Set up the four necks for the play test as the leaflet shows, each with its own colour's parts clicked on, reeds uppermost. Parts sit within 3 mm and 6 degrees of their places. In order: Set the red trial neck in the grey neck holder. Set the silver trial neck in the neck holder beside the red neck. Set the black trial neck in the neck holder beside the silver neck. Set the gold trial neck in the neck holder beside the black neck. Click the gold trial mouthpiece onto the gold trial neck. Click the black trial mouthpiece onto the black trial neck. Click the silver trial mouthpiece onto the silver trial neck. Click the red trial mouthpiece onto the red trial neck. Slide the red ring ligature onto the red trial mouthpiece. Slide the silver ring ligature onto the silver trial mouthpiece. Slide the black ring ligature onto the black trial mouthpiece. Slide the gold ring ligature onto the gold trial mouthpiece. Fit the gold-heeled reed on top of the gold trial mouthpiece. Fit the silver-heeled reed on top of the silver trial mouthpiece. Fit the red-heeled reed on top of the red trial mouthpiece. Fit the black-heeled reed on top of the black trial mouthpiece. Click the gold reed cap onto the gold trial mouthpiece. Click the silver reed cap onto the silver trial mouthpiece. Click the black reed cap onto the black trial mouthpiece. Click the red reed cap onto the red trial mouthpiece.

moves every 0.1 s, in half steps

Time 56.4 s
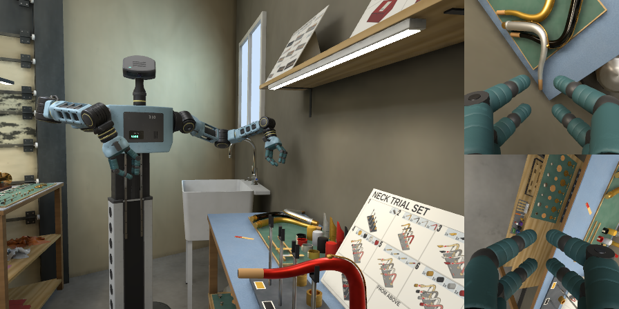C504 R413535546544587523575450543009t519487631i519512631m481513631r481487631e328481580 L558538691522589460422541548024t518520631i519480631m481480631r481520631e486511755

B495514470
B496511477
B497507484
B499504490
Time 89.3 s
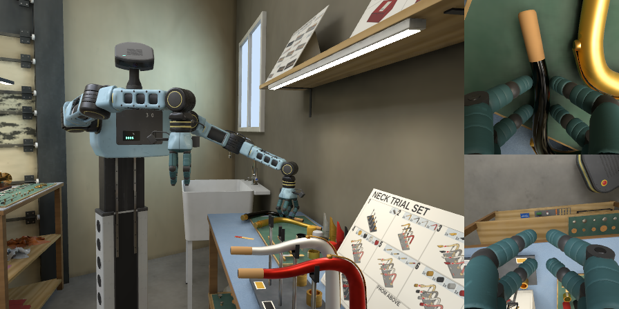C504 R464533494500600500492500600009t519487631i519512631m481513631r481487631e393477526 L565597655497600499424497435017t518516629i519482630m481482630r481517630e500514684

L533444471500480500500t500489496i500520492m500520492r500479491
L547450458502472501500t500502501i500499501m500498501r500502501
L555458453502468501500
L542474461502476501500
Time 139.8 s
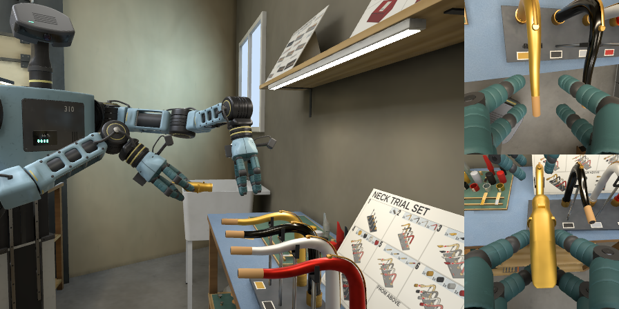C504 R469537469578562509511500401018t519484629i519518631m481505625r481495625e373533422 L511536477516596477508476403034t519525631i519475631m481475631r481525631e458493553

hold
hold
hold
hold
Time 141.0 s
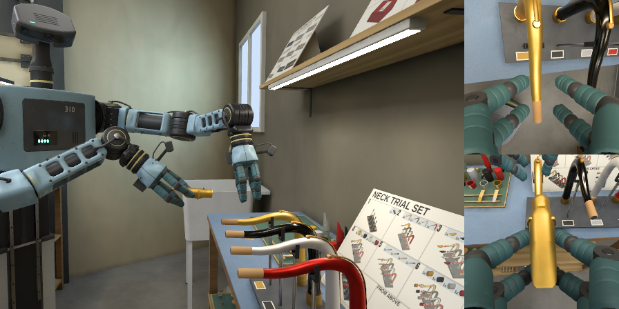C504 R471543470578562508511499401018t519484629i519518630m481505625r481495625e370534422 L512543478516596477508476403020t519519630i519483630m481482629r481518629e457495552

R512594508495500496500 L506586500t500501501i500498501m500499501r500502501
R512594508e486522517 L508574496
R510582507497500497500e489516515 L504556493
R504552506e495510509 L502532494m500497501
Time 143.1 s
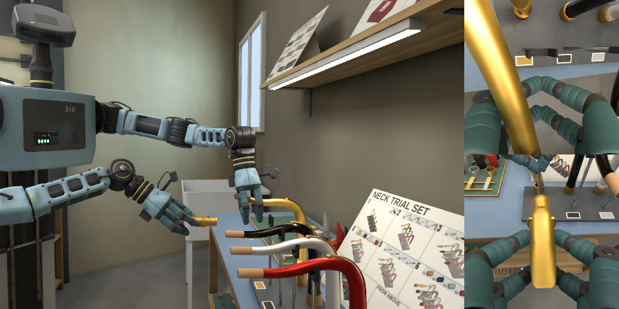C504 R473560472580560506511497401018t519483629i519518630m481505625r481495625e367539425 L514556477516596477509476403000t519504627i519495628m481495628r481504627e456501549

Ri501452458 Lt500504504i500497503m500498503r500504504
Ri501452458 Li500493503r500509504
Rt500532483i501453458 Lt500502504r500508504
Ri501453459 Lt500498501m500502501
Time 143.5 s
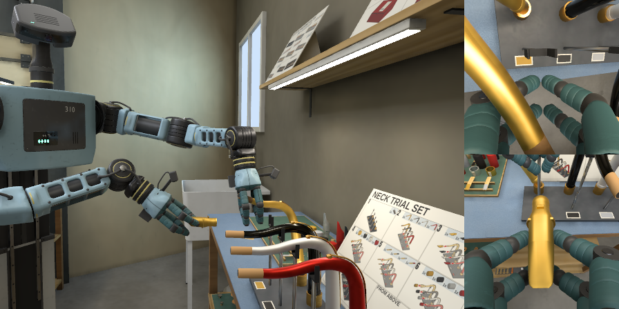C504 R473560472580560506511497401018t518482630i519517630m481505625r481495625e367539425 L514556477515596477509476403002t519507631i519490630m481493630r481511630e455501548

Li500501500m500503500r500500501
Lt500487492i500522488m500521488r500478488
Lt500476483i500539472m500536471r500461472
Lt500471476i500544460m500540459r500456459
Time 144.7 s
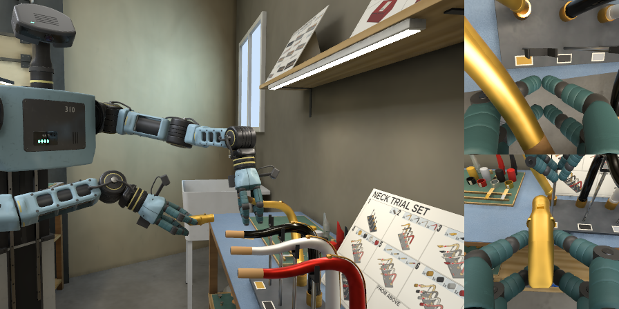C504 R471561476586547518521498402018t518482630i519517630m481505625r481495625e361542424 L514556477515596477509476403000t519508630i519492629m481494629r481510629e455501548

R488506525508480475500 Lt500490494i500516491m500515491r500484491
R488506524508480475500 Lt500477485i500533475m500532474r500467476
R488506525506482475500 Lt500471478i500539462m500539461r500460463
R488506524505482477500 Lt500477484i500533472m500533471r500466472
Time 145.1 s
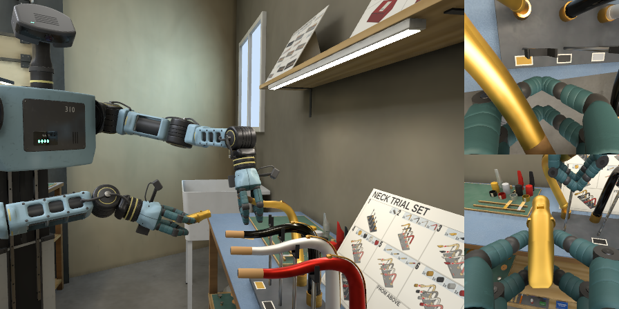C504 R470562481590533530532498405018t518482630i519517630m481505625r481495625e356544424 L514556477515596477509476403000t519505627i519495627m481497627r481506627e455501548

R491506520505484478500 Lt500483489i500526480m500526479r500473480
R493504515505488485500 Lt500489494i500518488m500518487r500481488
R495502509 Lt500495497i500510494m500510493r500490494
Lt500501501i500500499m500501499r500499499
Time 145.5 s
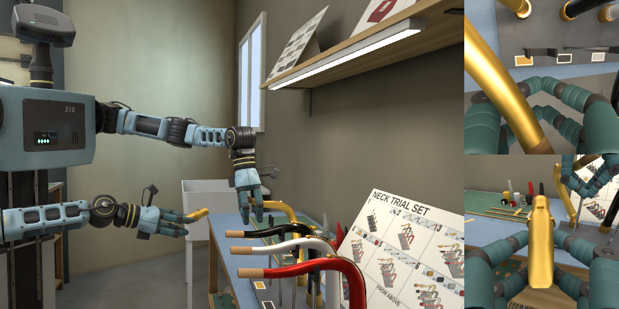C504 R469563483590525537538498408018t518482630i519517630m481505625r481495625e354545425 L514556477515596477509476403000t519506627i519495627m481496627r481507627e455501548

Lt500506503i500494502m500495502r500506502
Li500494502m500495502
hold
Lt500488494i500517491m500516490r500483491
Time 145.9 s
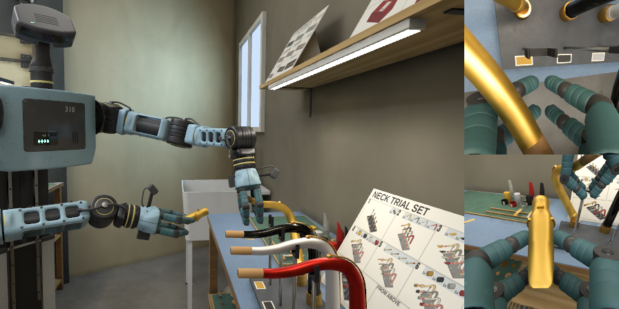C504 R469563484590525537538498408018t518482630i519517630m481505625r481495625e353546425 L514556477515596477509476403005t519511630i519489629m481492629r481512629e455501548

Lt500475483i500534474m500534473r500465474
Lt500470477i500540463m500539462r500460463
Lt500475481i500534468m500535467r500465468
Lt500481488i500528478m500528477r500471477
Lt500487492i500521485m500521484r500478484
Lt500493496i500513492m500514491r500486491
Lt500499499i500504497m500505497r500494497
Lt500505502i500495502m500496502r500504502
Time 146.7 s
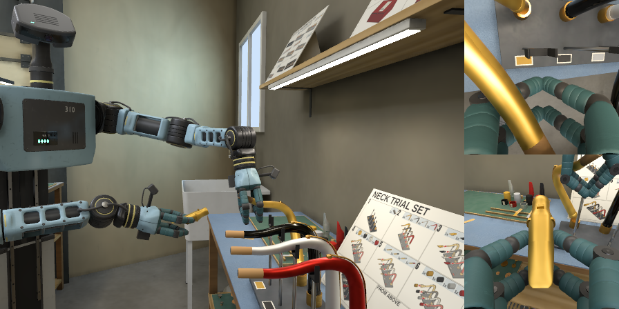C504 R469563484590525537538498408018t518482630i519517630m481505625r481495625e353546425 L514556477515596477509476403000t519506627i519495626m481497626r481507627e455501548

Lt500506503i500492503m500493503r500507503
hold
Lt500492497i500511495m500511494r500488494
Lt500477486i500531478m500531477r500468477
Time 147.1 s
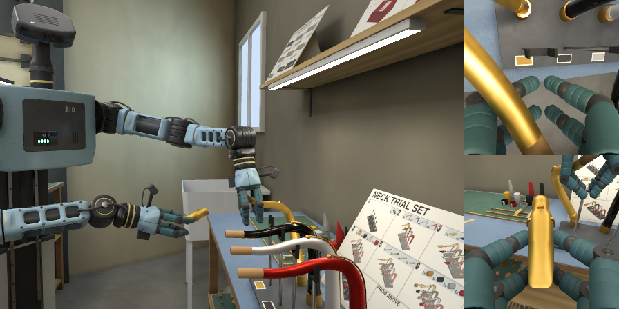C504 R469563484590525537538498408018t518482630i519517630m481505625r481495625e353546425 L514556477515596477509476403000t519507628i519493627m481495627r481508627e455501548

Lt500469477i500541463m500540462r500459462
Lt500476481i500534469m500534468r500465468
Lt500481487i500527478m500528477r500471477
Lt500487492i500520486m500521485r500478485
Lt500493497i500512493m500513492r500486492
Lt500499499i500504498m500504497r500495497
Lt500505502i500494503m500495502r500504502
Lt500506503i500492504m500493503r500507503
Lm500494503r500506503
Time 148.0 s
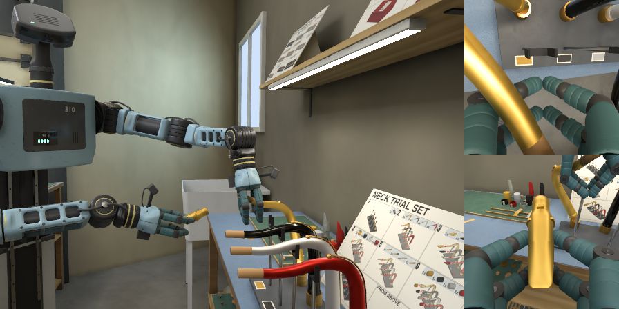C504 R469563484590525537538498408018t518482630i519517630m481505625r481495625e353546425 L514556477515596477509476403000t519508628i519493626m481494626r481509627e455501548

Lt500490495i500514492m500515492r500485492
Lt500475485i500534475m500533475r500466475
Lt500470478i500540463m500540463r500459463
Lt500477483i500532472m500533470r500466470
Lt500482489i500525481m500526479r500472479
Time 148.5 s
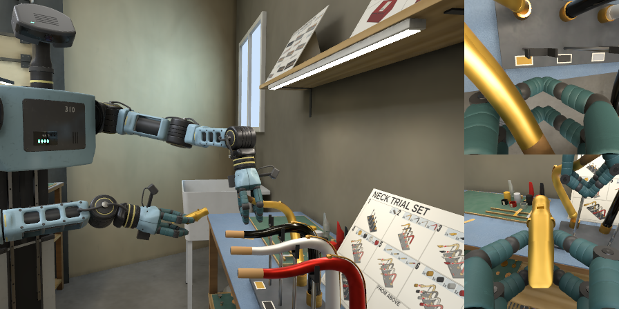C504 R469563484590525537538498408018t518482630i519517630m481505625r481495625e353546425 L514556477515596477509476403000t519506627i519495625m481497626r481507626e455501548

Lt500488493i500518488m500519486r500479486
Lt500494497i500510494m500511493r500487493
Lt500500501i500501499m500502498r500496498
Lt500506503i500492504m500493503r500506503
Lt500506503i500492504m500493503r500507503
Rt501533482i499453460
Lt500490495i500514493m500514493r500486493
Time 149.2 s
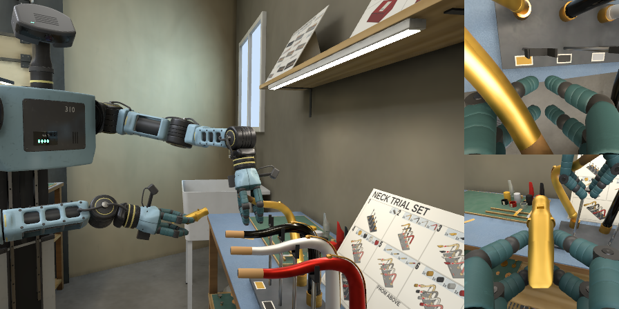C504 R469563484590525537538498408018t518482630i519517630m481505625r481495625e353546425 L514556477515596477509476403007t519511630i519488628m481491628r481513629e455501548

Lt500476485i500533476m500533476r500467476
Lt500469478i500541463m500540463r500459463
Lt500476483i500533471m500533469r500465470
Lt500482488i500526480m500527478r500472478
Lt500488493i500519487m500520486r500479486
Lt500493496i500511493m500512492r500487492
Lt500499500i500503499m500503498r500496498
Lt500506503i500493503m500494503r500505502
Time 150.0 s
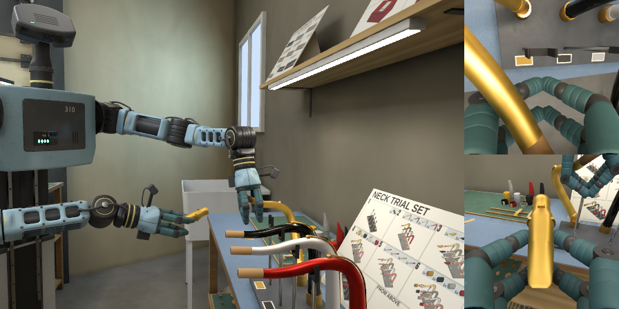C504 R469563484590525537538498408018t519482630i519517630m481505625r481495625e353546425 L514556477515596477509476403000t519506627i519495625m481496626r481508626e455501548

Lt500507503i500492504m500493503r500507503
Lm500494503r500506503
Lt500490495i500513493m500513492r500486493
Lt500475485i500533476m500532476r500467476
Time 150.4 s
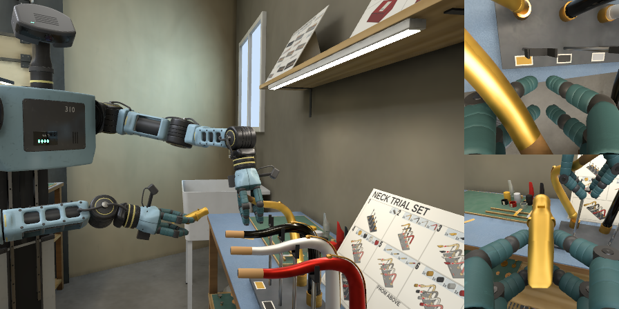C504 R469563484590525537538498408018t519482630i519517630m481505625r481495625e353546425 L514556477515596477509476403005t519510629i519490628m481492628r481511628e455501548

Lt500469478i500541463m500540463r500459463
Lt500476483i500533471m500533470r500466470
Lt500482489i500526480m500527479r500472479
Lt500488493i500519487m500519486r500479486
Lt500493497i500511494m500512493r500487493
Lt500499500i500502499m500503498r500496498
Lt500506503i500493503m500494503r500505502
Lt500506503i500492504m500493504r500506503
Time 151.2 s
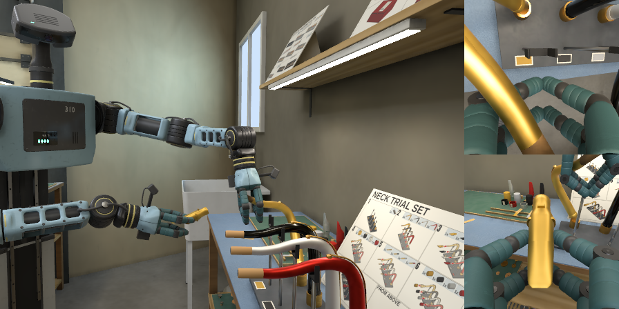C504 R469563484590525537538498408018t519482630i519517630m481505625r481495625e353546425 L514556477515596477509476403000t519507628i519494626m481495626r481508627e455501548

hold
Lt500490495i500513493m500513493r500486493
Lt500476485i500533476m500532475r500467476
Lt500469477i500541463m500540462r500459463
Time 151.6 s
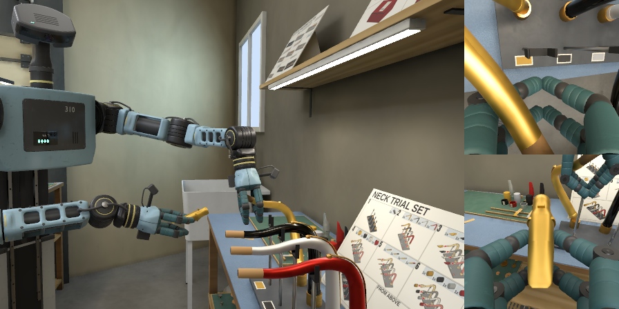C504 R469563484590525537538498408018t519482630i519517630m481505625r481495625e353546425 L514556477515596477509476403000t519505627i519495625m481496626r481507626e455501548

Lt500476483i500533471m500534469r500466470
Lt500482488i500526480m500527478r500472478
Lt500488493i500519488m500520486r500479486
Lt500494496i500511493m500512492r500487492
Lt500499500i500502499m500504498r500496498
Lt500506503i500493503m500494502r500505502
Lt500506503i500492504m500493503r500507503
Lm500494503
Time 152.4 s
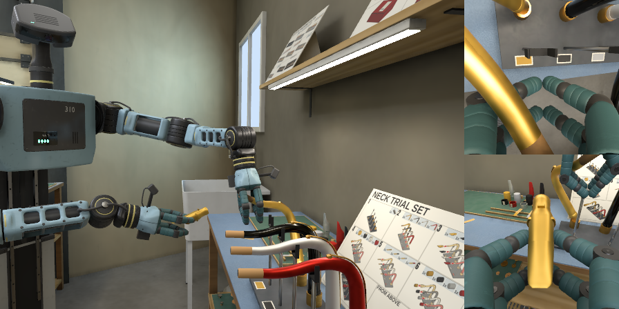C504 R469563484590525537538498408018t519482630i519517630m481505625r481495625e353546425 L514556477515596477509476403003t519510629i519491627m481493627r481510628e455501548

Lt500492497i500511495m500511495r500488495
Lt500477486i500531478m500531478r500468478
Lt500469477i500541463m500540462r500459463
Lt500475482i500533470m500534468r500465469
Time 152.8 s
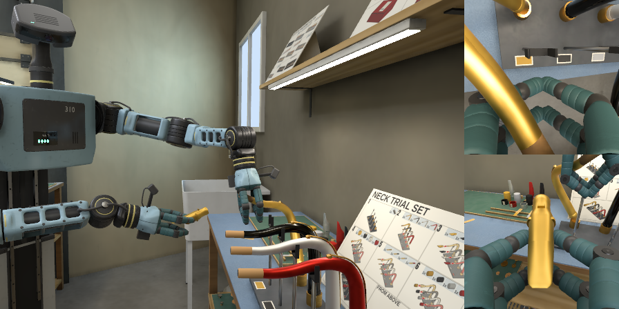C504 R469563484590525537538498408018t519482630i519517630m481505625r481495625e353546425 L514556477515596477509476403000t519505627i519496625m481497626r481507626e455501548

Lt500481488i500527479m500528477r500471477
Lt500487492i500519487m500521485r500478485
Lt500493496i500512493m500513491r500486491
Lt500499500i500503499m500504498r500495498
Lt500505503i500494503m500495502r500504502
Lt500506503i500491504m500493503r500507503
Lm500494503
Lt500495498i500507497m500508497r500493497
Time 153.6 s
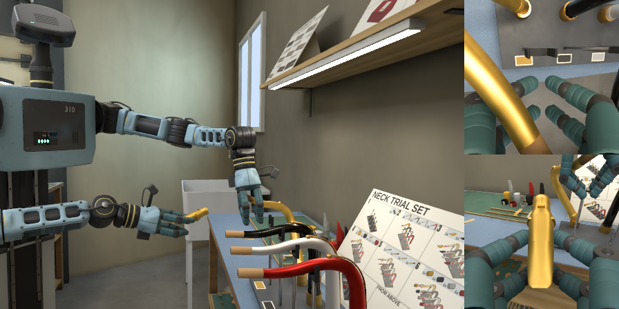C504 R469563484590525537538498408018t519482630i519517630m481505625r481495625e353546425 L514556477515596477509476403006t519511630i519489628m481491628r481512629e455501548

Lt500479488i500528482m500528481r500471481
Lt500469478i500541464m500540463r500459464
Li500535468m500535466
Lt500480487i500528478m500529476r500470476
Lt500486491i500521485m500522483r500477483
Lt500492495i500513492m500514490r500484490
Lt500498499i500505498m500506497r500493497
Lt500504502i500496502m500497501r500502501
Lt500506503i500491504m500493503r500507503
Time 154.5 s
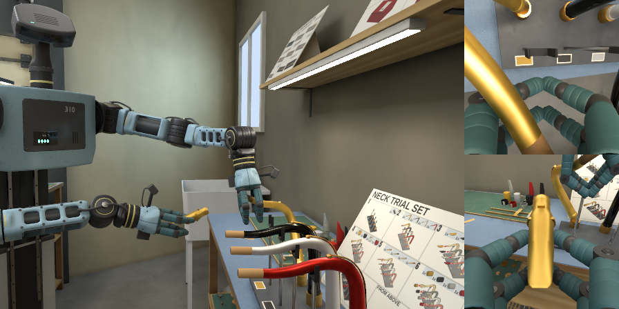C504 R469563484590525537538498408018t519482630i519517630m481505625r481495625e353546425 L514556477515596477509476403000t519507628i519495625m481496626r481508627e455501548

hold
Lt500495498i500506498m500507497r500493497
Lt500479489i500528483m500527482r500472482
Lt500469478i500541465m500540464r500459464
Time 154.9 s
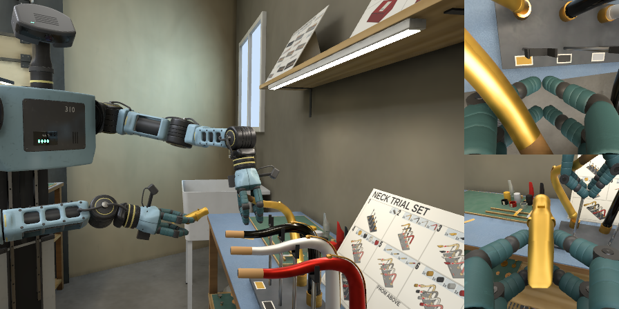C504 R469563484590525537538498408018t519482630i519517630m481505625r481495625e353546425 L514556477515596477509476403000t519508628i519492627m481494627r481509627e455501548

Li500535468m500535467
Lt500480486i500528477m500529476r500470476
Lt500486491i500521485m500521484r500476483
Lt500492495i500514491m500514490r500484490
Lt500498499i500505497m500506497r500493496
Lt500504502i500496502m500497502r500502501
Lt500506503i500491504m500492504r500507503
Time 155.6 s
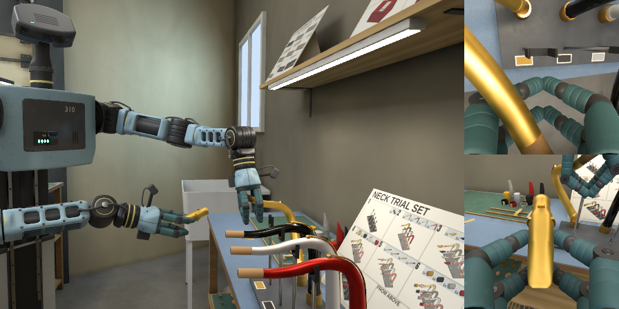C504 R469563484590525537538498408018t519482630i519517630m481505625r481495625e353546425 L514556477515596477509476403000t519507627i519495625m481497626r481508627e455501548

Lm500493503
Lt500495498i500506497m500507497r500493497
Lt500479489i500528482m500528481r500471482
Lt500469478i500541464m500540463r500458464
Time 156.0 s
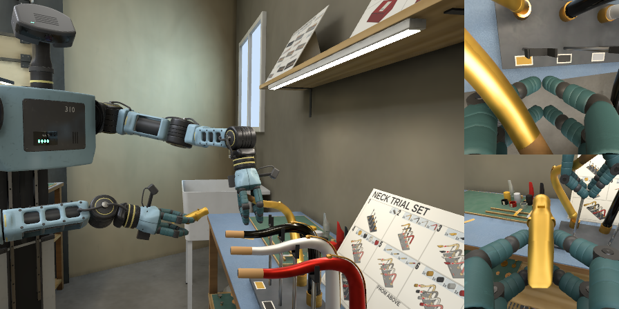C504 R469563484590525537538498408018t519482630i519517630m481505625r481495625e353546425 L514556477515596477509476403000t519506627i519494626m481496626r481507627e455501548

Li500535467r500463466
Lt500480486i500528477m500529475r500470475
Lt500486491i500521485m500522483r500477483
Lt500492495i500513492m500514490r500484490
Lt500498499i500505497m500506496r500493496
Lt500504502i500496502m500497501r500502501
Lt500506503i500491504m500493503r500507503
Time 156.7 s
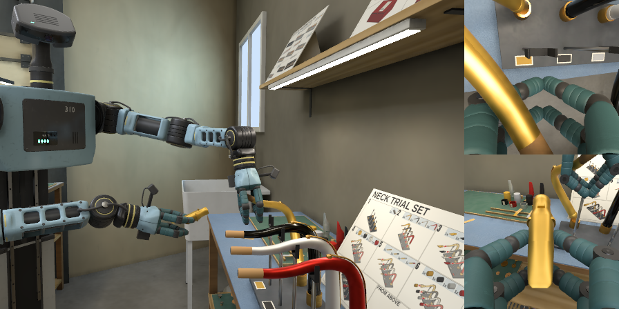C504 R469563484590525537538498408018t519482630i519517630m481505625r481495625e353546425 L514556477515596477509476403000t519508628i519494625m481495626r481508627e455501548

hold
Lt500495498i500506498m500507497r500493497
Lt500479488i500528482m500527481r500472481
Lt500469478i500541465m500540464r500459464
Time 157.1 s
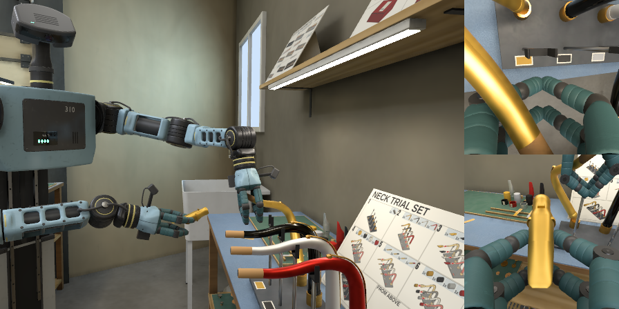C504 R469563484590525537538498408018t519482630i519517630m481505625r481495625e353546425 L514556477515596477509476403000t519506627i519494626m481496626r481507627e455501548

hold
Lt500480486i500528477m500529476r500470476
Lt500486491i500521485m500521484r500477483
Lt500492495i500513491m500514490r500484490
Lt500498499i500505497m500506497r500493496
Lt500504502i500496502m500497502r500502501
Lt500506503i500491504m500492504r500507503
Rt499533481i501453461 L496500501503502499500m500493503r500506503
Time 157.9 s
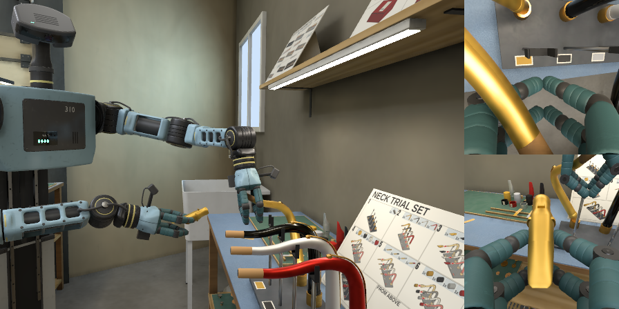C504 R469563484590525537538498408018t519482630i519517630m481505625r481495625e353546425 L514556477515596477509476403000t519509629i519492626m481494627r481510627e455501548

L494500500504504499500t500498500i500501500m500502500r500497500
L494502498507506498500t500489495i500515493m500515492r500484493
L494502498507508498500t500487495i500518492m500518492r500482492
L492502498508508496500t500492497i500512496m500511495r500489495
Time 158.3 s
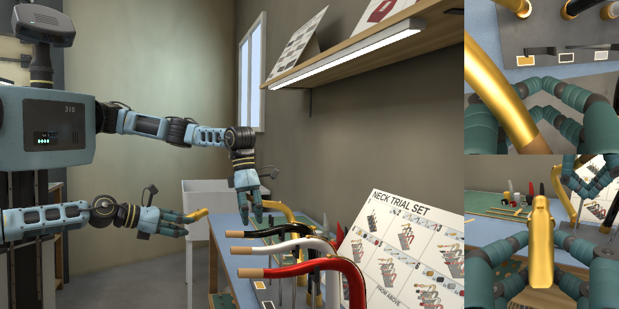C504 R469563484590525537538498408018t518482630i519517630m481505625r481495625e353546425 L513557477516597480506479402000t519506628i519494626m481496626r481507627e455501547

L492502498508508496500t500498500i500503500m500504499r500496499
L492502498509508497500t500503502i500496503m500496502r500503502
L492502498509508499500r500503502
L492502498509508499500
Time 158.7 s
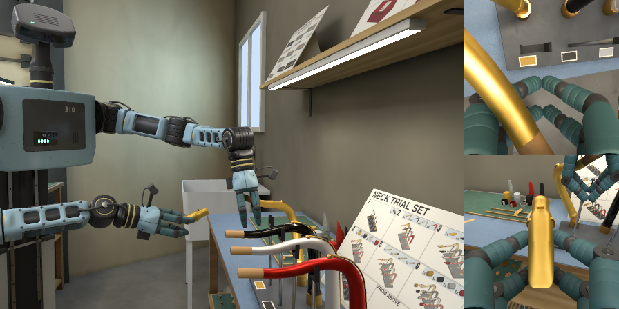C504 R469563484590525537538498408018t518482630i519517630m481505625r481495625e353546425 L513557476516597484501483401000t519507629i519492628m481495628r481509629e455500544

L492502498507510498500t500498500i500502500m500502500r500498500
L494502500508510496500t500495498i500508497m500507497r500493497
L495502503508510496500m500508498
L493502502509508499500t500496499i500506498m500506498
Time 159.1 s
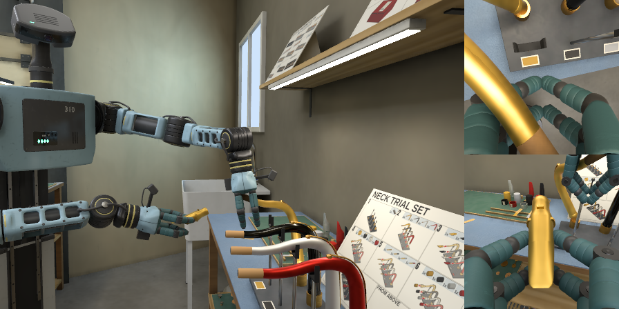C504 R469563484590525537538498408018t518482630i519517630m481505625r481495625e353546425 L512558476517598488495488401000t519506629i519493628m481495628r481508629e454500543

L494502500509508499500t500500501i500500501m500500501r500500501
L494504500509508499500t500501501m500499501
L494504500507510498500
L493502502507508498500t500498499i500503499m500502499r500497499
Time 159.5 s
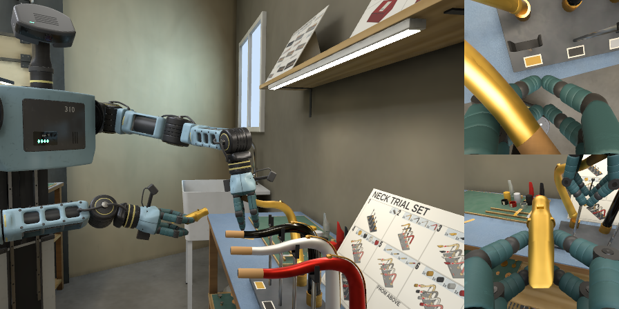C504 R469563483590525537538498408018t518482630i519517630m481505625r481495625e353546425 L511559476517598492490494401000t519507630i519492630m481495629r481509630e453500540

L495502503504506499500t500496498i500506497m500506497r500494497
L496500501504504499500i500506497r500494497
L497500501t500499500i500501500m500501500r500499500
Lt500500501
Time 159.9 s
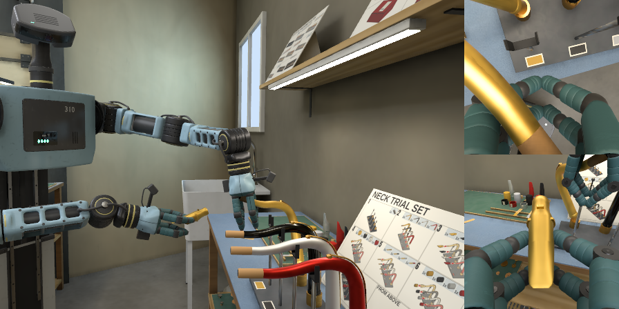C504 R469563484590525537538498408018t518482630i519517630m481505625r481495625e353546425 L511559476518598494487496401000t519506629i519493629m481495629r481508629e453499539

hold
Lt500499500m500501500
Lt500496498i500506497m500506497r500494497
L497500503500502500500i500507497r500493497
L495502503503504499500t500496498
L493502502507508498500t500499500i500501500m500501500r500499500
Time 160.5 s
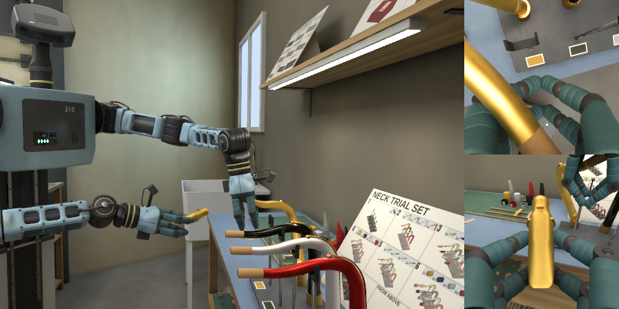C504 R469563484590525537538498408018t518482630i519517630m481505625r481495625e353546425 L511559476518598494486497401000t519506630i519493629m481496629r481508630e453499539

L493504502509508499500t500500499
L494504500509508499500t500500499m500501500
L494504500507508498500t500499499
L493504502507510498500t500499500
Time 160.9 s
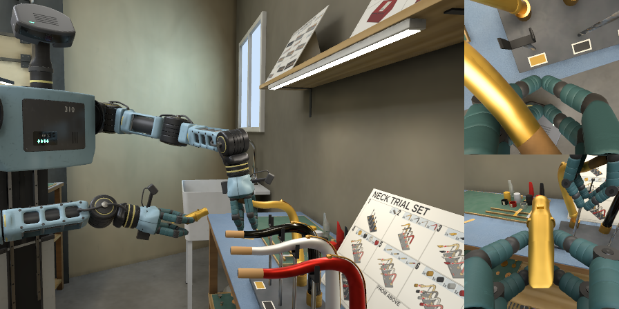C504 R469563483590525537538498408018t518482630i519517630m481505625r481495625e353546425 L510560476519598498481502402000t519506630i519492630m481495629r481509630e452499537

L495504503509510499500t500496499i500507497m500506497r500493497
L495504503509510499500t500495499
L495502503509508499500m500506497
L493504502509508499500t500499500i500502500m500501500r500499500
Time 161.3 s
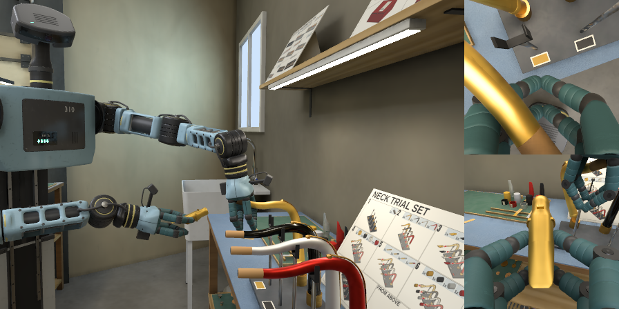C504 R469563484590525537538498408018t518482630i519517630m481505625r481495625e353546425 L510561476520598502476507403000t519505630i519493629m481496629r481508630e452499535

L495504503509510499500i500501500
Rt501533481i499453461 L495504503507510498500
Ri499453461 L494502504507510498500i500502499r500498499
Ri499453461 L494502504509508499500
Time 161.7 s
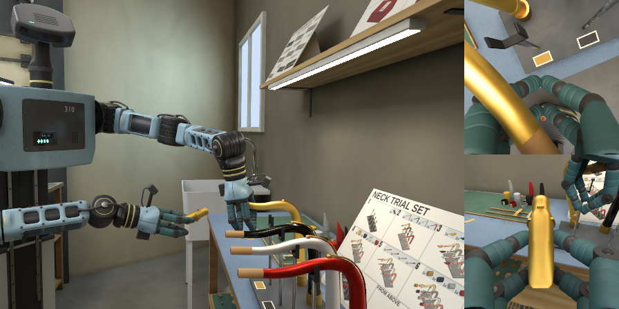C504 R469563483590525537538498408018t518482630i519517630m481505625r481495625e353546425 L509561476521598505472512405000t519506630i519492630m481495630r481509630e451499534

Ri499453461 L494502504509508499500i500503499
Ri499453461 L495502503509510499500m500502499
Ri499453461 L495502503509510499500
Ri499453461 L495502503509510499500m500503499r500497499
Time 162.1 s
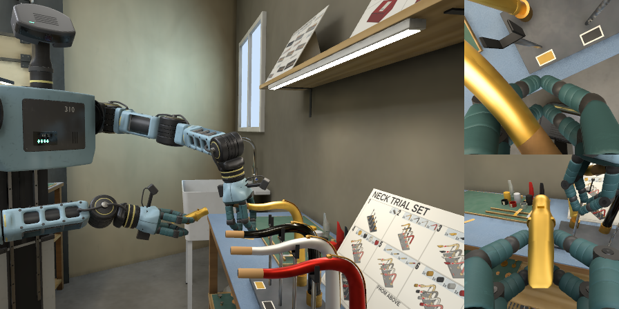C504 R469563483590525537538498408018t519482630i519517630m481505625r481495625e353546425 L509562477523597510466517408000t519506630i519492630m481495630r481509630e450499532

Ri499453461 L494502504507508498500
Ri499453461 L496502505506508500500
Ri499453461 L496502505506506500500
Ri499453461
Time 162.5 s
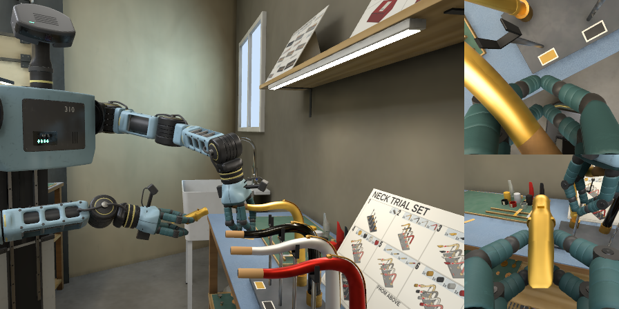C504 R469563483590525537538498408018t519482630i519517630m481505625r481495625e353546425 L508562477524596513462522410000t519506630i519492630m481495630r481509630e450499531

Ri499453461
Ri499453461 L497500501500502500500
Ri499453461
Ri499453461
Ri499453461
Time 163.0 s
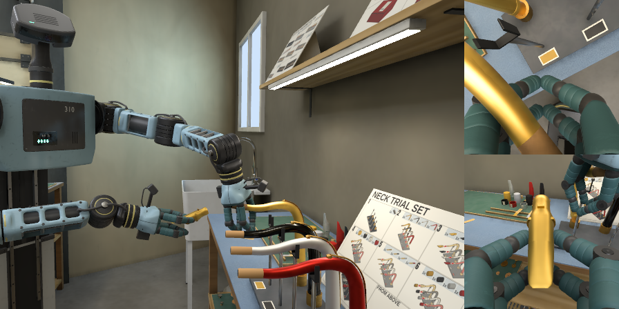C504 R469563483590525537538498408018t519482630i519517630m481505625r481495625e353546425 L508562477524596514461522411000t519506630i519492630m481495630r481509630e449499530

Ri499453461 L497502503503502499500
Ri499453461 L497504503
Ri499453461 L496506501507504498500
Ri499453461 L496506501507506498500
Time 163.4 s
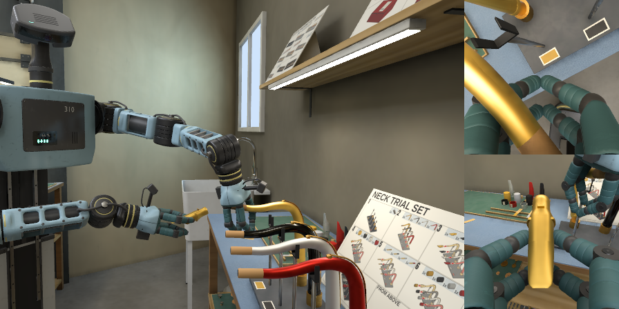C504 R469563483590525537538498408018t519482630i519517630m481505625r481495625e353546425 L508563477525595516460525412000t519506630i519492630m481495630r481509630e449499530

Ri499453461 L496508499507506498500
Ri499453461 L497508501507506498500
Ri499453461 L497508501507508498500
Ri499453461 L497508503507508498500
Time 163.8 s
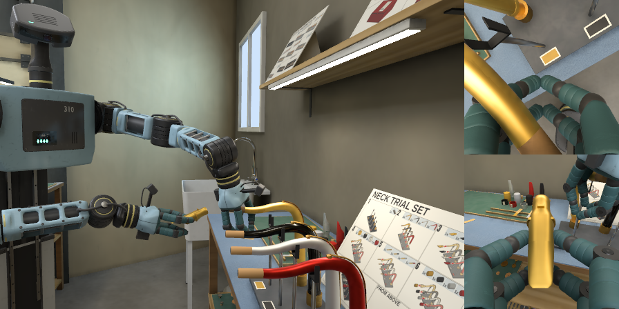C504 R469563483590525537538498408018t519482630i519517630m481505625r481495625e354546425 L507564476527594518458529414000t519506630i519492630m481495630r481509630e447500527

Ri499453461 L499508504506508500500
Ri499453461 L499510504506508500500
Ri499453461 L499510504506508500500
Ri499453461
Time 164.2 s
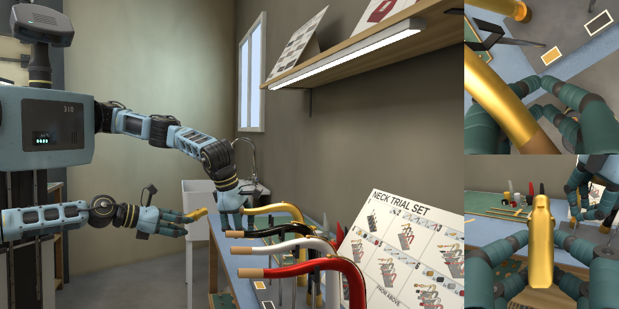C504 R469562483590524537538498408018t519482630i519517630m481505625r481495625e354545425 L507565476530593521455533417000t519506630i519492630m481495630r481509630e446500525

Ri499453461 L500506506504504501500
Ri499454461
Ri499454461
Ri499453461 L500504506
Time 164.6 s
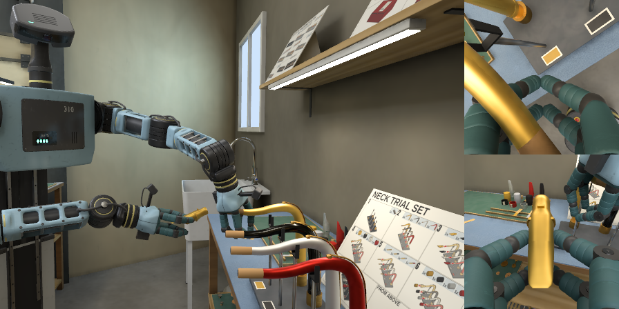C504 R469563483590524537538498408018t519482630i519517630m481505625r481495625e354545425 L507565476530593522454534418000t519506630i519492630m481495630r481509630e446501525

Ri499453461
Ri498453461
Ri498454461 L498504506
Ri498454461 L496504507499502502500
